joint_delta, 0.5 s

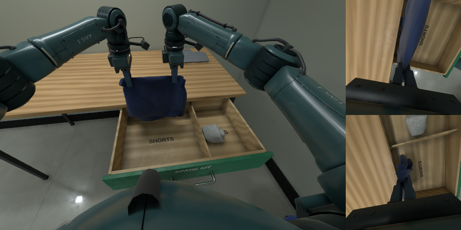R joints 92 12 -76 55 82 -102 -48, 593 -92 949, 2 0 -100, -100 0 -2, 7. L joints 94 12 -82 54 -93 99 -48, 594 91 948, 2 0 -100, -100 0 -2, 7. Torso joints 307. Base. Head -9 46. Camera 109 -12 1236, 69 -11 -72, -15 -99 0

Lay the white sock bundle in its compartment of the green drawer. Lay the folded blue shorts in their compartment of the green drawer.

R493495500487501500492498 L494494498487501500493497 B500500500 E500499
